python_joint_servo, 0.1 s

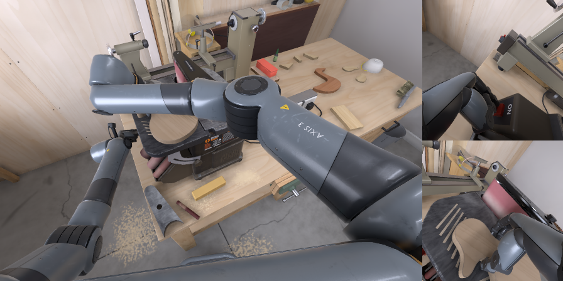R joints 85 -2 -81 54 55 -99 123, 618 120 1109, 0 1 -100, 62 -78 -1, 49, tips 16 9 123, 26 76 124, 6 73 124, -14 43 56. L joints 20 12 -3 60 34 -28 72, 698 252 887, 51 -75 -43, -59 -67 45, 0, tips 23 -44 81, 24 -48 124, 6 -44 75, -13 -40 67. Torso joints 835. Base. Head -7 54. Camera 120 -6 1579, 58 -7 -81, -12 -99 0
right.servo_j([1.478, -0.028, -1.418, 0.935, 0.955, -1.734, 2.151])
right.gripper.move(0.049)
right.move_thumb(0.016, 0.009, 0.123)
right.move_index(0.026, 0.076, 0.124)
right.move_middle(0.006, 0.073, 0.124)
right.move_ring(-0.014, 0.043, 0.056)
left.servo_j([0.343, 0.206, -0.054, 1.042, 0.586, -0.497, 1.259])
left.gripper.move(0.000)
left.move_thumb(0.023, -0.044, 0.081)
left.move_index(0.024, -0.048, 0.124)
left.move_middle(0.006, -0.044, 0.075)
left.move_ring(-0.013, -0.040, 0.067)
torso.move(0.835)
base.move(0.000, 0.000, 0.000)
head.move(-0.119, 0.951)

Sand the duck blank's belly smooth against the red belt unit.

right.servo_j([1.476, -0.019, -1.418, 0.932, 0.956, -1.730, 2.148])
right.gripper.move(0.034)
right.move_thumb(0.018, 0.054, 0.111)
right.move_index(0.027, 0.062, 0.122)
right.move_middle(0.005, 0.055, 0.117)
right.move_ring(-0.013, 0.043, 0.056)
left.servo_j([0.347, 0.204, -0.054, 1.035, 0.581, -0.496, 1.261])
left.move_thumb(0.023, -0.045, 0.081)
left.move_index(0.023, -0.047, 0.123)
head.move(-0.118, 0.950)
